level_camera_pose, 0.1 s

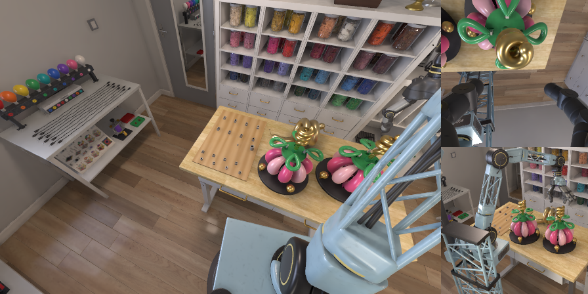R 656 429 405, 8 95 -30, 92 -19 -35, 88, tips 0 -57 176, 30 125 157, 0 54 178, -30 122 159. Base. Camera 848, 0 80 61, 100 0 0
R664607351508595470592481465088t500500500i500500500m500500500r500500500 B500500500

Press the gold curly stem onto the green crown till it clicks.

R655601343506597477592485463088r500504496
